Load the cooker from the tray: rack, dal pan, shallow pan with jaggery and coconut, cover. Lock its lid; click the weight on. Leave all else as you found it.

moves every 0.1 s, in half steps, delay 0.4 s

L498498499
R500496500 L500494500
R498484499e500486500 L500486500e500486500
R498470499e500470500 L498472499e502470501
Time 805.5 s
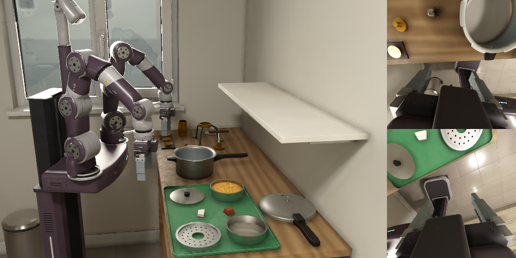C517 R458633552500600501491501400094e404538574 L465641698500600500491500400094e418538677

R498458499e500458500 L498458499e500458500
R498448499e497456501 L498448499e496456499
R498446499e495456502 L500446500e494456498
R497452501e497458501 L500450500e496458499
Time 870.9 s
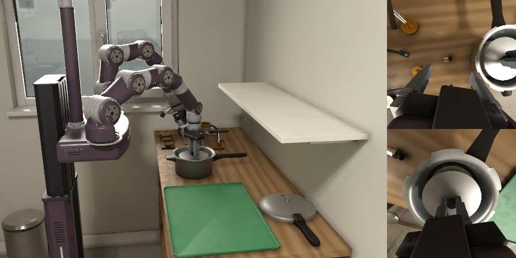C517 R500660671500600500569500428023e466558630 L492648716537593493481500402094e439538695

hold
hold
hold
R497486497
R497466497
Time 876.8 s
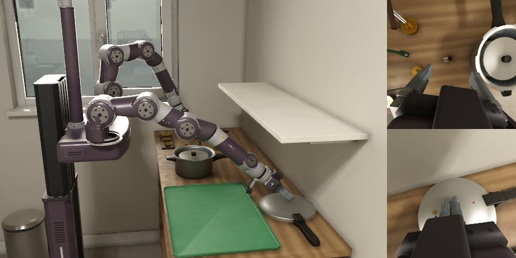C517 R597670583576564504506500400007e494595577 L492648716537593493481500402094e439538695

R492450499
R485450501
R464456506500498500500
R442462514500496500500
R424468518498494499500
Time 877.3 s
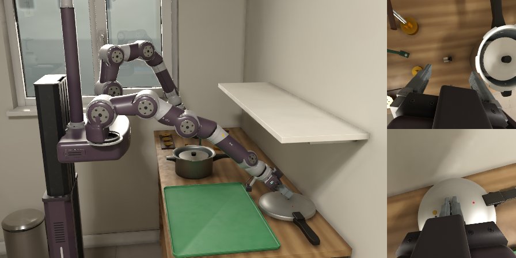C517 R596666583576564504506500400007e493589577 L493648716537593493481500402094e439538695

R414470521498494499500
R411472520500494500500
R415472519
R438480514501496498500
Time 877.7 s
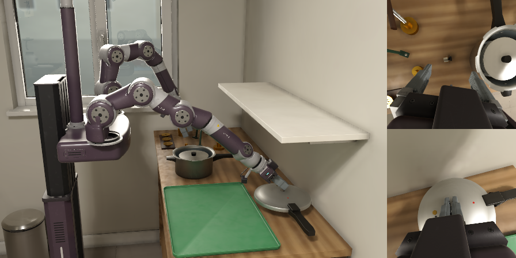C517 R588658585576565506507501400007e483581577 L493648716537593493481500402094e439538695

R463488510
R477492507500496500500
R479490505
R477488505
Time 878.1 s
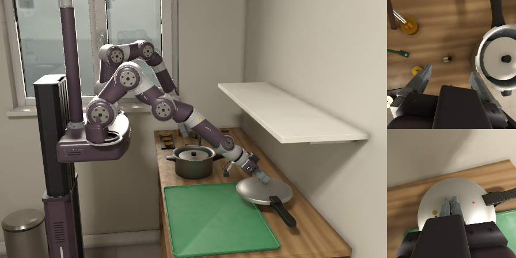C517 R570653589576565508510500401007e467577578 L492648716537593493481500402094e439538695

R475490504e495472502 Le505496504
R473490503e501468504 Le507494505
R470484507497498497500
R444486521498490499500
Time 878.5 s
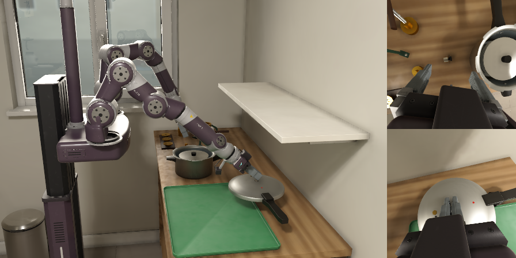C517 R565651590575565510513501401007e464574578 L493648716537593493481500402094e439538695

R430474537500482500500
R432470555500472500500
R443472565500466500500
R452476570500462500500
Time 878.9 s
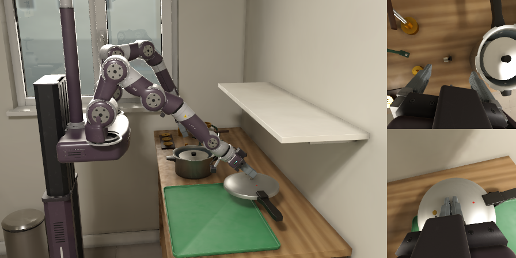C517 R560650591576564510513500401007e463568578 L492648716537593493481500402094e440537696

R456478572500462500500
R457478570500462500500
R455476569500460500500
R455478567500460500500
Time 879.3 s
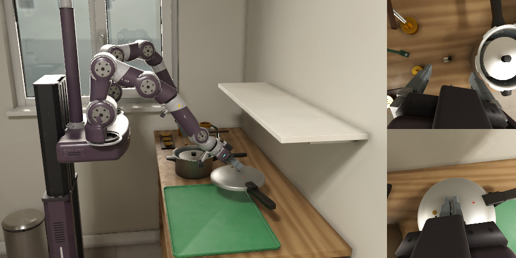C517 R546644603572564526534500406007e458554580 L492648716537593493481500402094e440538696

R459482562500462500500
R463488559500462500500
R464492555501462498500
R467496552501462498500
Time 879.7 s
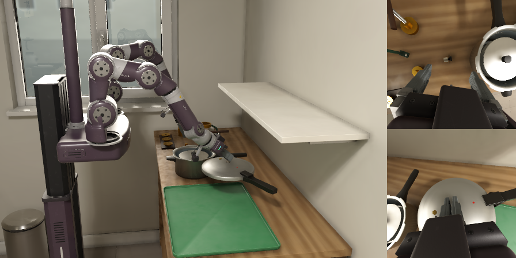C517 R537640618562564545558501419007e459547582 L493648716537593493481500402094e440538696

R468496550498462499500
R466498548498462499500
R467500546500462500500
R467500546500462500500
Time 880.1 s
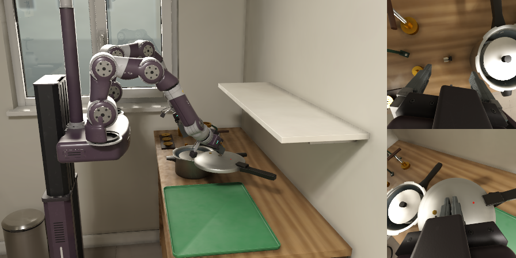C517 R529638630548564560578500437007e462545584 L493648716537593493481500402094e440538696

R467498546501462498500
R467498546501462498500
R468500544500462500500
R468500542500462500500
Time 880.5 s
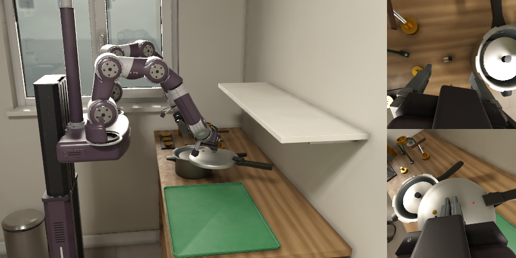C517 R523639641530564571592501461007e467546587 L492648716537593493481500402094e440538696

R468498542501462498500
R468498542501464498500
R467498541501464498500
R467498539501464498500
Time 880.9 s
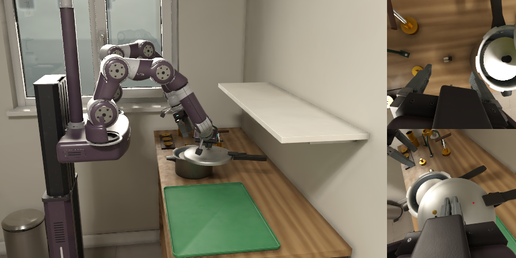C517 R517639649511564576599501485007e470547590 L492648716537593493481500402094e440537696

R469496540501464498500
R469496540501464498500
R470494538501464498500
R470494536502466501500
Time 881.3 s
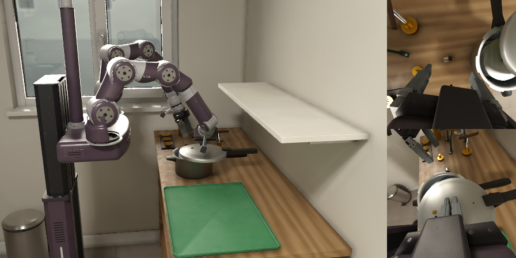C517 R509640660488564575599500516007e474551597 L492648716537593493481500402094e440537696

R474494533502470501500
R481496523501478498500
R487496512501486498500
R492500504
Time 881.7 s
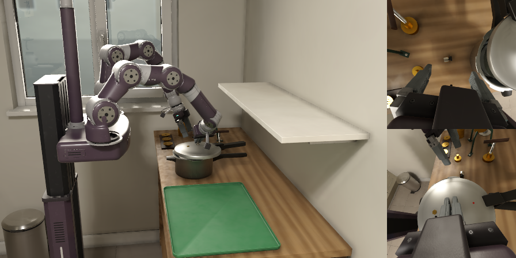C517 R503640668470565570592500539007e476554603 L492648716537593493481500402094e440537696

R496504499
R499502497503500499500
hold
hold
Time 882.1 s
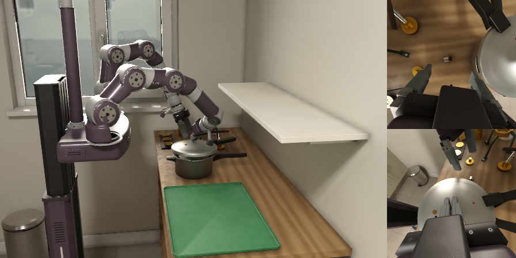C517 R499639673458565563583501555007e477559608 L492648716537593493481500402094e440537695

hold
hold
hold
R499496496
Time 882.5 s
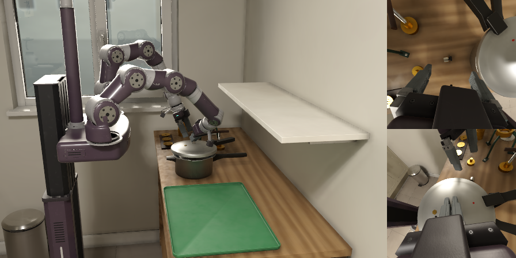C517 R499641674458564564583500555007e477559608 L492648716537593493481500402094e440537695

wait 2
R498500495503500499500
R496504494505500498500
R498508495
R499510497
R499512497
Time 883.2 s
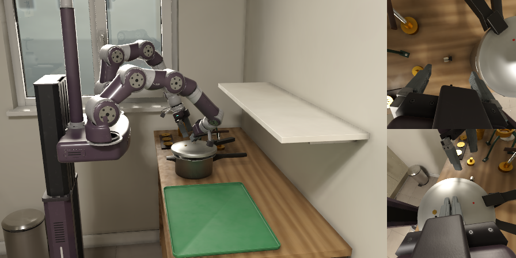C517 R499641673458564564583500555007e478560608 L492648716537593493481500402094e440537696

R499512497
R497512497
R499510497
R499506497
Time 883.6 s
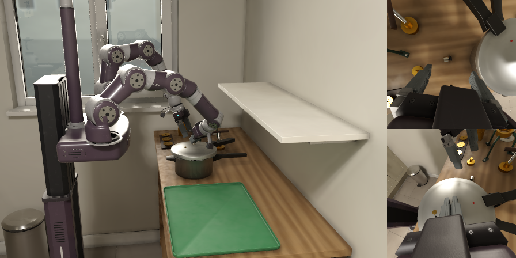C517 R499643673458563565583499555007e478561608 L492648716537593493481500402094e440537696

hold
hold
hold
R499500497500502500528
